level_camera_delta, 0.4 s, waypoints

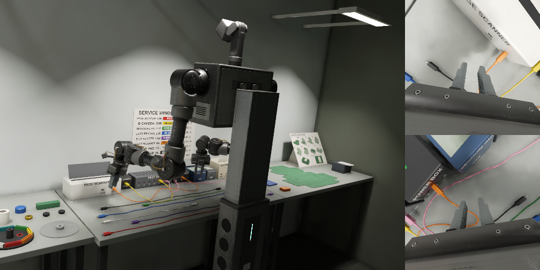R 34 587 1999, -4 96 26, 99 1 14, 24. L -397 587 1639, -24 97 10, 37 -1 93, 24. Base. Camera 1436, 2 17 98, 99 -10 0

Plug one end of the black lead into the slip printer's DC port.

R559505486496552499500 L497505451499449496500 B500500500
